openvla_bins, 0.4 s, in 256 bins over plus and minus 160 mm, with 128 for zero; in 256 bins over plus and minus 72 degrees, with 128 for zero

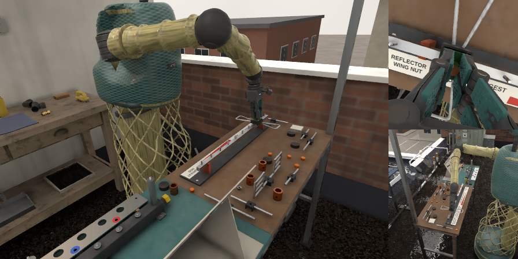R 332 -80 1266, 18 87 45, -63 46 -63, 11. Base. Camera 616, -5 -90 -44

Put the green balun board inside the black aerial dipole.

133 134 131 126 123 138 1 128 128 128
